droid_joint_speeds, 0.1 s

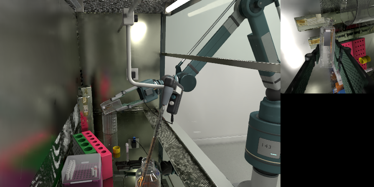R joints 41 30 138 38 19 -118, 869 -643 189, 85 -46 -26, -13 29 -95, 39. Torso joints 13. Camera 1542 -10 458, -79 -57 -23, -59 81 -1

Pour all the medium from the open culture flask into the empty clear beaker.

[0.04, 0.01, 0.05, 0.43, -0.10, 0.02, 0.80, 0.000]
